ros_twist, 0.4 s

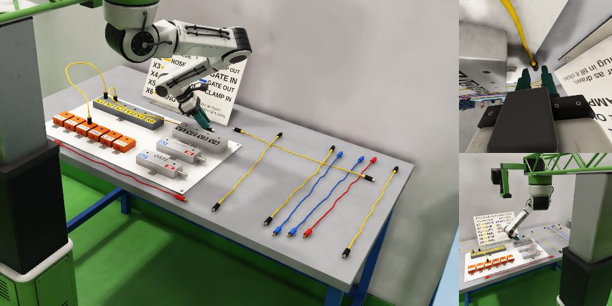R 787 33 884, 29 -54 -79, 88 48 0, 26. Base. Camera -673 -840 1813, 75 39 -53, 50 -86 8

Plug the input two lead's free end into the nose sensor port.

twist: {linear: {x: 0.021, y: 0.002, z: -0.021}, angular: {x: 0.01, y: 0.00, z: 0.01}}
gripper: {position: 0.026}
cmd_vel: {linear: {x: 0.000, y: 0.000}, angular: {z: 0.000}}
